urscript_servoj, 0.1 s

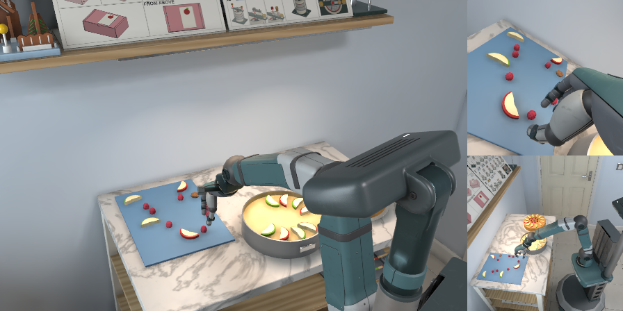R joints 13 9 110 26 19, 586 -95 84, 5 19 -98, 88 -47 -4, 21, tips 15 21 124, 15 72 125, 7 43 74. Torso joints 470. Base. Camera -200 635 894, 59 -63 -50, -72 -69 1
servoj([0.2265, 0.1499, 1.9115, 0.4517, 0.3352])
rq_move(198)
set_thumb([0.015, 0.021, 0.124])
set_index([0.015, 0.072, 0.125])
set_middle([0.007, 0.043, 0.074])
set_torso([0.470])
set_base([0.000, 0.000, 0.0000])

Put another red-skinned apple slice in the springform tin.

servoj([0.1997, 0.1515, 2.0084, 0.2355, 0.6037])
set_index([0.015, 0.073, 0.125])
set_middle([0.006, 0.043, 0.074])
set_base([0.000, 0.000, -0.0004])
